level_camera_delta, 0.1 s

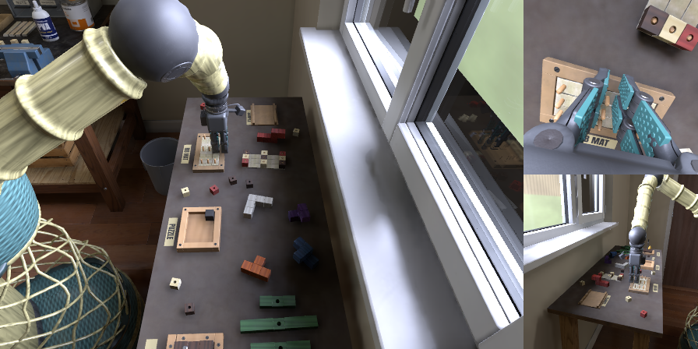R -126 744 822, 0 100 0, 3 0 -100, 16. Base. Camera 779, 1 73 68, 100 -1 0

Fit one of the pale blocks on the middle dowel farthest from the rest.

R500486500500500500500 B500500500
